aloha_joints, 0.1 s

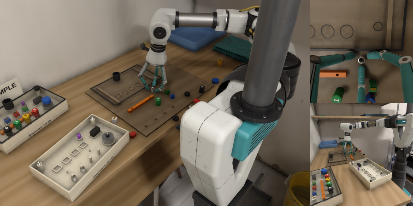R joints 86 64 -85 104 -99 83 -21, 531 -284 24, 14 0 -99, -48 -88 -7, 28, tips 0 -20 200, 17 10 200, -17 10 199. Torso joints 317. Base. Camera -127 376 711, 54 -55 -64, -71 -70 0
[1.494, 1.111, -1.481, 1.808, -1.734, 1.446, -0.366, 0.16, 0.000, -0.020, 0.200, 0.017, 0.010, 0.200, -0.017, 0.010, 0.199, 0.317, 0.000, 0.000, 0.000]

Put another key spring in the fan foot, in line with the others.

[1.494, 1.111, -1.481, 1.808, -1.734, 1.446, -0.366, 0.10, 0.000, -0.016, 0.200, 0.013, 0.007, 0.199, -0.014, 0.008, 0.199, 0.317, 0.000, 0.000, 0.000]
